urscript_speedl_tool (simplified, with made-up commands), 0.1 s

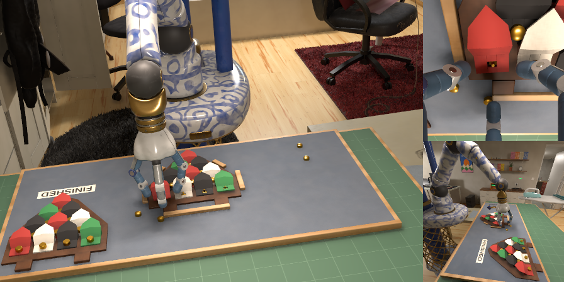R -158 662 977, 2 99 -12, 92 -7 -38, 56, tips 0 -36 147, 31 18 146, -31 18 147. Base. Camera 707, -4 49 87, 100 8 0

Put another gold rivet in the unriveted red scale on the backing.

speedl(in_tool([-0.003, 0.001, 0.008, 0.00, 0.00, 0.00]), a=5)
rq_move(154)
set_thumb([0.000, 0.000, 0.000])
set_index([0.000, 0.000, 0.000])
set_middle([0.000, 0.000, 0.000])
set_base([0.000, 0.000, 0.00])
